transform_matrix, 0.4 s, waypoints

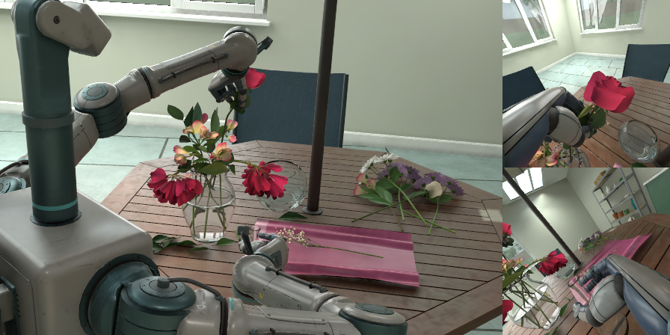R 553 98 119, 27 93 -26, 96 -28 1, 30, tips 15 22 122, 24 69 123, 6 64 123, -8 31 79, -18 32 70. L 732 353 347, 47 -2 -88, 1 -100 2, 0, tips 15 -42 122, 23 -58 122, 4 -54 124, -8 -28 65, -17 -31 57. Camera -310 -741 756, 66 66 -36, 72 -69 4
right matrix: 0.065 0.959 0.275 0.553 0.249 -0.282 0.927 0.098 0.966 0.008 -0.257 0.119; gripper: 0.030; thumb: 0.015 0.022 0.122; index: 0.024 0.069 0.123; middle: 0.006 0.064 0.123; ring: -0.008 0.031 0.079; little: -0.018 0.032 0.070
left matrix: 0.881 0.010 0.473 0.732 0.019 -1.000 -0.015 0.353 0.472 0.022 -0.881 0.347; gripper: 0.000; thumb: 0.015 -0.042 0.122; index: 0.023 -0.058 0.122; middle: 0.004 -0.054 0.124; ring: -0.008 -0.028 0.065; little: -0.017 -0.031 0.057

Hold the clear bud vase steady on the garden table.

right matrix: 0.065 0.959 0.274 0.553 0.251 -0.282 0.926 0.099 0.966 0.009 -0.260 0.119; gripper: 0.016; thumb: 0.015 0.030 0.121; index: 0.024 0.059 0.122; middle: 0.006 0.062 0.122; ring: -0.008 0.031 0.078; little: -0.017 0.032 0.071
left matrix: 0.778 -0.003 0.628 0.707 0.014 -1.000 -0.023 0.355 0.628 0.027 -0.778 0.429; thumb: 0.016 -0.057 0.116; index: 0.023 -0.055 0.121; middle: 0.005 -0.042 0.118; ring: -0.008 -0.028 0.063; little: -0.016 -0.031 0.058
